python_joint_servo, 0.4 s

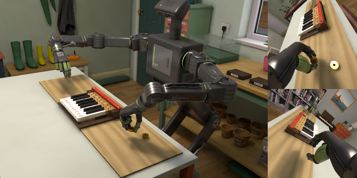R joints 81 51 -70 59 131 -86 -75, 543 -262 118, 1 26 -97, 11 96 26, 30, tips 15 24 124, 24 69 125, 6 69 125, -10 41 66, -22 39 60. L joints 92 65 -90 87 118 -68 -52, 495 325 68, 0 1 -100, -34 94 1, 21, tips 15 -29 125, 24 -65 126, 6 -65 125, -10 -42 56, -22 -41 51. Torso joints 348. Base. Camera 1068 1142 675, -53 -75 -40, -83 56 4
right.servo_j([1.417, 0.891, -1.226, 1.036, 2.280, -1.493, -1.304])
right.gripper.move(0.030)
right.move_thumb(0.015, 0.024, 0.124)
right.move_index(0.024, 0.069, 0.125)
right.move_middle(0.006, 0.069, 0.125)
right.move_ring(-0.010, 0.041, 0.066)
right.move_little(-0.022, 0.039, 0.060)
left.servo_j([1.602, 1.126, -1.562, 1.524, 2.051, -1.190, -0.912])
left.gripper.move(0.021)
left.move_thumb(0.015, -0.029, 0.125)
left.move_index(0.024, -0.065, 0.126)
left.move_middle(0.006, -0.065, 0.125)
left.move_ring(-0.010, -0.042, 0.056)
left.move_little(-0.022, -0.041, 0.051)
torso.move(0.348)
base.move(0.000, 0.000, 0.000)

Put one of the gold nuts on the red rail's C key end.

right.servo_j([1.407, 0.894, -1.216, 1.004, 2.289, -1.514, -1.331])
right.move_thumb(0.014, 0.025, 0.124)
right.move_ring(-0.010, 0.041, 0.065)
right.move_little(-0.021, 0.039, 0.060)
left.servo_j([1.718, 1.024, -1.554, 1.732, 1.926, -1.131, -0.462])
left.gripper.move(0.006)
left.move_thumb(0.017, -0.048, 0.119)
left.move_index(0.022, -0.054, 0.123)
left.move_middle(0.006, -0.057, 0.122)
left.move_little(-0.021, -0.041, 0.051)
torso.move(0.349)
